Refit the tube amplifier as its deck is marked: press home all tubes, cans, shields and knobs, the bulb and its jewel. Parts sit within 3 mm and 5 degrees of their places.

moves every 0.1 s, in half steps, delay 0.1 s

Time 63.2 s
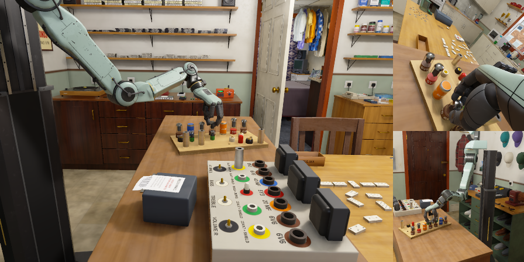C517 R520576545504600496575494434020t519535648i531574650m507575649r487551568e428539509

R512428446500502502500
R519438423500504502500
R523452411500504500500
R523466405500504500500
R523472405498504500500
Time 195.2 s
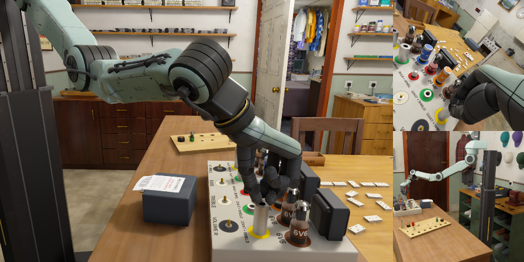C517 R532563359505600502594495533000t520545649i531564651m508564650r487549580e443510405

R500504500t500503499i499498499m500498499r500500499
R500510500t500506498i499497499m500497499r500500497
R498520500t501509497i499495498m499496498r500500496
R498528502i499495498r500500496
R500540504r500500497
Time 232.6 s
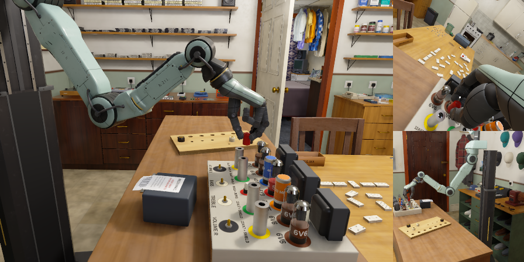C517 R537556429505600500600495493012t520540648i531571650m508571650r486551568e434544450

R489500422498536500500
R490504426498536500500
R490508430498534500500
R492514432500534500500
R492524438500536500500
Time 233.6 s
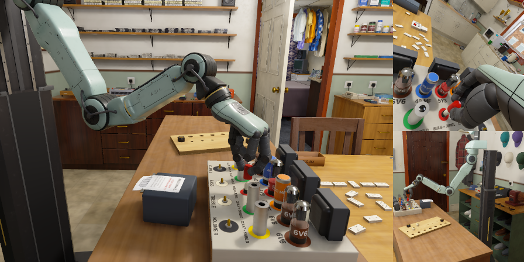C517 R533567397504600497581495442012t520540648i531571650m508571650r486551568e431545445

hold
hold
hold
R500506502
R502514502
R502526502
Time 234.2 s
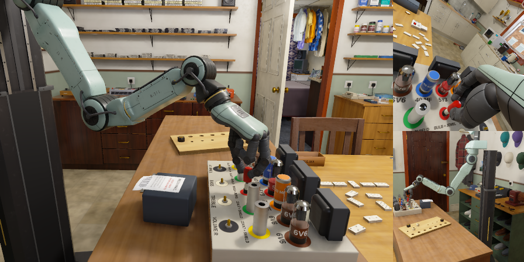C517 R533568397504600497581495442012t520540648i531572650m508571650r486552568e431545445

R500532502
R498530500
R500522500
R500516498
R500510498
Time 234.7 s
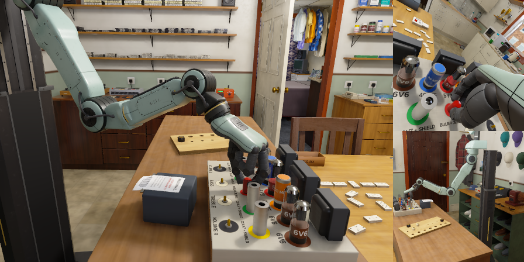C517 R533575397504600497581495442012t520540648i531572650m508571650r486552568e429546446

R500506498
hold
hold
R500512500t502517494i498491497m499493497
R500520500t504528490i497486495m499488495r500499501
R500530500t504533486i497483493m499485493
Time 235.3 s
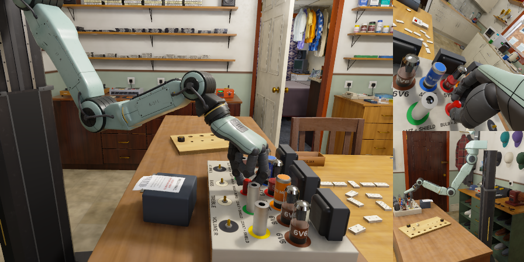C517 R533576397505600497581494442012t520540648i531571650m508571649r486552568e428547446

R500538498
R500536498t504533486r500500499
Ri497486495r500501499
R500524498m499486494
R500516498
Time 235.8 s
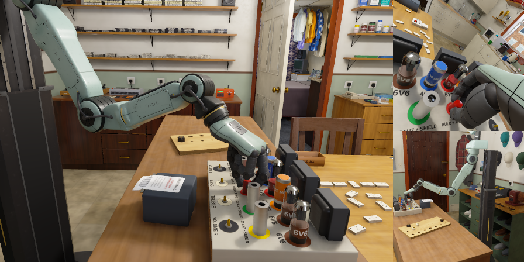C517 R533577397506600496581493442010t520540648i531569649m508569648r486551568e428547447

R500512498
R500508498
hold
hold
R500506498t502526490i497489496m500489495
R500502498t501509498i499496499m500496499
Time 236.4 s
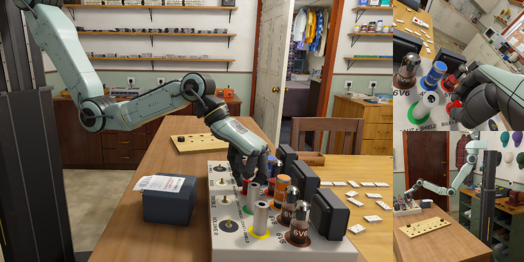C517 R533577397505600497582494442010t520541648i531570649m507569648r486552567e428547447

R500500498t500499500i501500500m499500500
R500494498i500501500m500501500
R498472498
R498446502t500500499i500501500m500501500
R497424516t500498500i500502500m500503500
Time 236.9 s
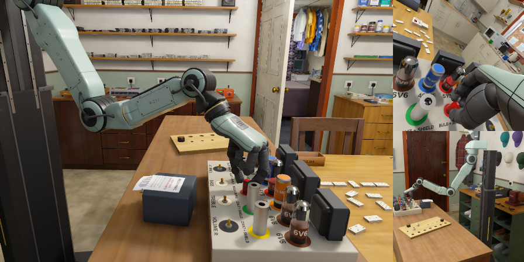C517 R533572397505600497581494442014t520538649i531572650m507571649r486552567e429546446

R489416532500498500500t500494500i500507500m500507500r500498504
R478432559t500491500i499510500m501511500r500497507
R469454583500496502500t500490500i499512500m501513501r500497508
R465474597t499491500i500509500m501510501r500499507
R463486601502496502500r500500505
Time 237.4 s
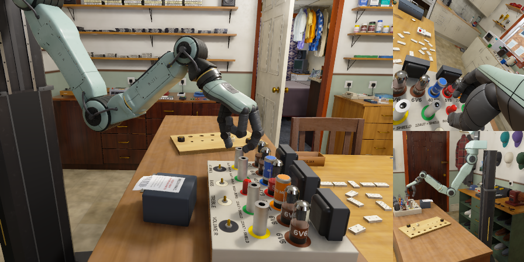C517 R527555411505600496582494444037t520528648i531584650m508584649r486549575e430547450

R461496599
R461500599502498502500r500500502
R461504599500498502500
R461508601500496502500
R463512601502496502500
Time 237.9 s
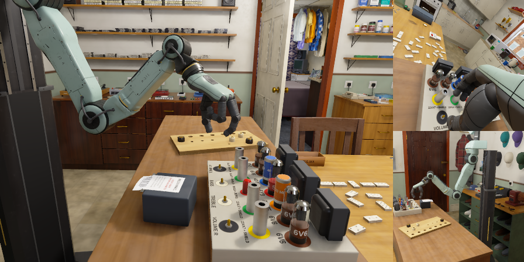C517 R517554439505600496584494446044t519524648i531587650m508587650r486549580e421553462

R463514601502496502500
R461516599
R461518599
R463520599502496502500
R463520599
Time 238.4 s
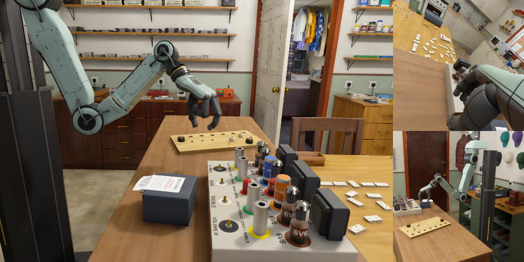C517 R506558466505600497585494448044t519524648i531587650m508587650r486549580e410557471

R463522597
R463524597500496500500
R463526597
R465526595502496502500
R465530595
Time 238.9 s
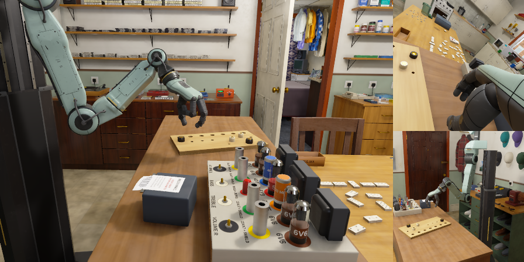C517 R496564493505600496586494450044t519524648i531587650m508587650r486549580e401559477

R465534593502498502500
R465536591502496500500
R467538585502496500500
R474538565
R485536543502498502500
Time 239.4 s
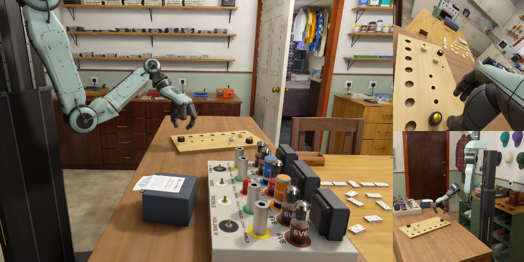C517 R487574518505600497588494452044t519524648i531587650m508587650r486549580e397559481

R495522520
R498506504
hold
R500500500
R500504500t500501500i500499500m500498500
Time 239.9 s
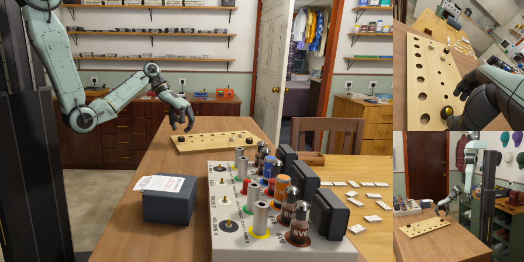C517 R485578522505600498588495453044t519524648i531587650m508587650r486549580e396559482

R500522500t500505500i500496500m500495500
R500540496
R500542496i500496500m500495500
R500534498t500503500i500496500m500495500
R500520500t500503500i500496500m500495500
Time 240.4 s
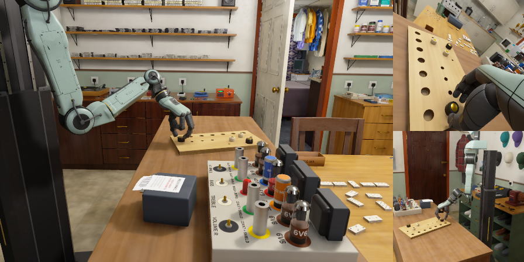C517 R485586521504600498588495453034t519529648i531583650m508581650r486549580e394559480

R498510500t500503500i500496500m500495500
Rt500503500i500496500m500495500
R500500500t500504500i500496500m500495500
Rt500499500i500496500m500501500
Rt500501500i499500500m500499499
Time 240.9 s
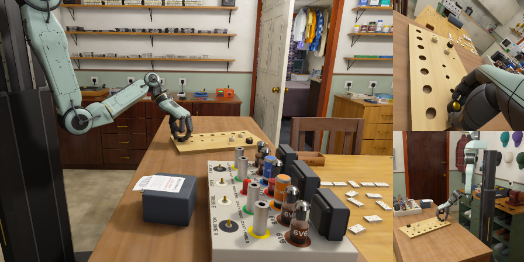C517 R485588522504600498588495453026t519531649i531577650m508575650r486549580e393560479

Rt500506499i499499500m500496499r500500499
Rt501512498i499497499m500494498r500500496
hold
Rt501511498i500495499m499494498r500500496
R500498498r500500497
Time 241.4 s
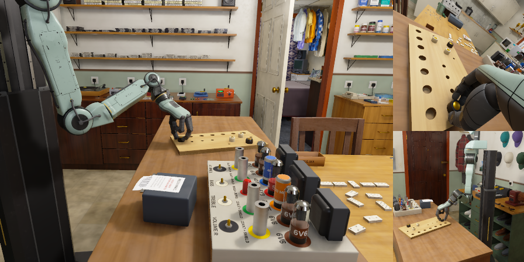C517 R485588522504600498588495453024t520533649i531577650m509575650r486549576e393560479

R504478492i499494499r500500497
R507456480t500511497r500501497
R516446453500504500500
R528446427500506500500t500510497i499496498r500501497
R533454411498506500500t501511498m500494498r500501497
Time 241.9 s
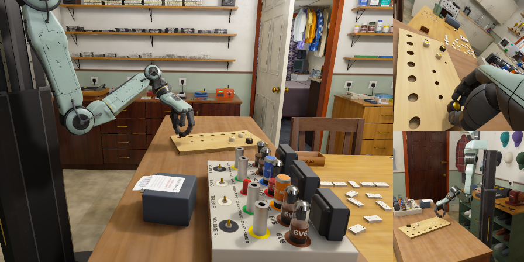C517 R488578514504600498587495451023t519533649i531576650m508575650r486550572e395559479

R535464407498506500500t501512497i499495498m500493497r500501497
R535472405498506500500t501514496i499494498r500501498
R537476405500508498500m500492497r500501498
R537482403500508498500
R537486399498506500500t501514497
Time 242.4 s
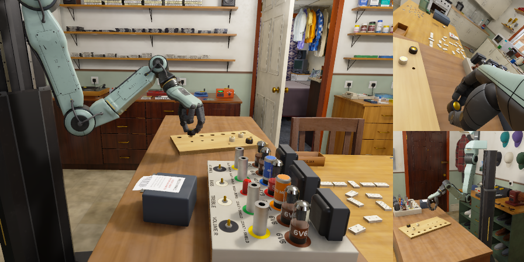C517 R498569488504600498584495446023t519533648i530576649m508574650r486551567e399559476

R537488399498506500500
R537490401498506498500
R537494401498508498500
R537496401498508500500
R537498401498506500500
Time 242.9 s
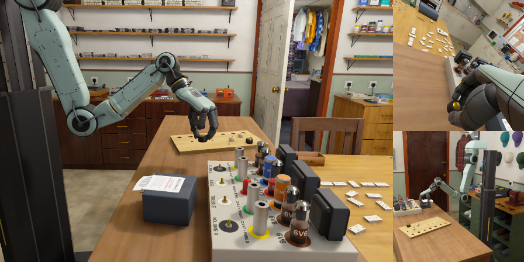C517 R508567460504600498581496441023t519533649i530576649m508574650r486552567e406558471

R537504403498506498500
R537510405498508498500
R533516411500508498500
R526524431
R517526457498504498500
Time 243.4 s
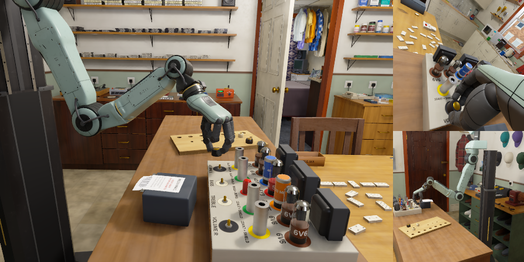C517 R517569434504600498577496436023t519533649i530576649m508574650r486552567e414555463

R507518482
hold
hold
hold
hold
